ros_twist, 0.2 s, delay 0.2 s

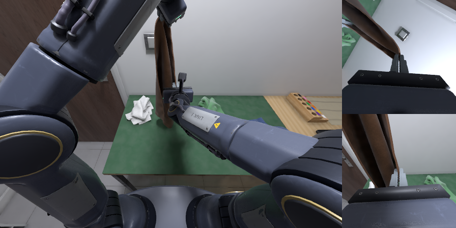R 519 -21 1120, 97 6 -24, 6 -100 0, 3. L 519 27 1376, 84 11 -53, 39 56 73, 3. Base. Head 0 49. Camera 50 0 1462, 66 0 -75, 0 -100 0

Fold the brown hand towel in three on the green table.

right_twist: {linear: {x: 0.000, y: 0.000, z: 0.000}, angular: {x: 0.00, y: 0.00, z: 0.00}}
right_gripper: {position: 0.001}
left_twist: {linear: {x: 0.000, y: 0.000, z: 0.000}, angular: {x: 0.00, y: 0.00, z: 0.00}}
left_gripper: {position: 0.001}
cmd_vel: {linear: {x: 0.000, y: 0.000}, angular: {z: 0.00}}
head: {pan: 0.00, tilt: 0.00}
